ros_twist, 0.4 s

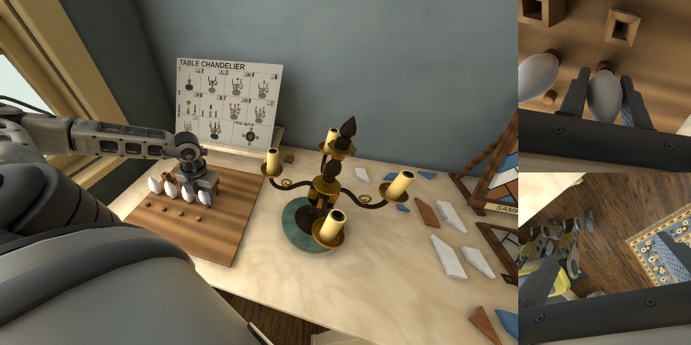R 250 -390 441, 0 0 -100, 0 -100 0, 110. L 284 403 52, 0 0 -100, 34 -94 0, 33. Base. Head 36 44. Camera 106 49 510, 58 43 -69, 59 -80 0

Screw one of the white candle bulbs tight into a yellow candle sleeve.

right_twist: {linear: {x: 0.000, y: 0.000, z: 0.000}, angular: {x: 0.00, y: 0.00, z: 0.00}}
right_gripper: {position: 0.110}
left_twist: {linear: {x: 0.010, y: -0.052, z: 0.109}, angular: {x: 0.00, y: 0.00, z: 0.06}}
left_gripper: {position: 0.027}
cmd_vel: {linear: {x: 0.000, y: 0.000}, angular: {z: 0.000}}
head: {pan: 0.00, tilt: 0.00}
